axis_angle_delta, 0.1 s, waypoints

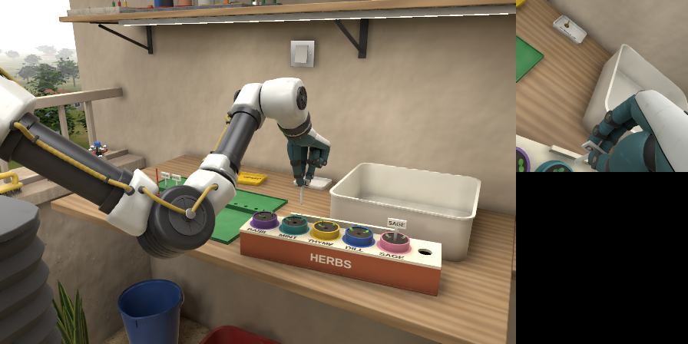R 542 -462 176, 2 0 -100, 99 -13 2, 0, tips 15 38 124, 24 53 126, 6 52 126, -10 43 56, -22 42 50. Base. Camera -280 -753 479, 85 42 -31, 44 -90 -1

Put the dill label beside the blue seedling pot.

position: -1.9 -9.9 0.0; rotation: -0.01 -0.18 0.98 10.9; thumb: 0.1 0.8 -0.3; index: -0.1 -0.4 -0.1; middle: 0.0 -0.5 -0.2; ring: 0.0 -0.1 0.0; little: 0.0 0.0 0.0
base: 0.0 0.0 0.0
